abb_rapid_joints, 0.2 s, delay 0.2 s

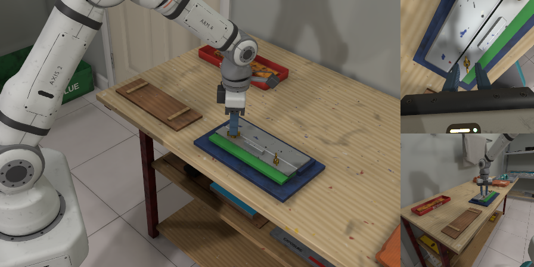R joints -7 30 103 0 48 -147, 586 69 832, 0 0 -100, -43 -90 0, 28. Torso joints 378. Base. Camera 139 -825 1586, 29 73 -62, 93 -37 1
MoveAbsJ [-7.5,29.7,102.6,-0.2,47.8,-146.6], vmax, fine, tool0;
g_MoveTo 28.0;
Set_torso [377.8];
Set_base [0.0,0.0,0.0];

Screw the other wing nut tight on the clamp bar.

MoveAbsJ [-7.4,31.2,103.0,-0.2,45.9,-146.6], vmax, fine, tool0;
Set_base [0.2,0.0,0.0];
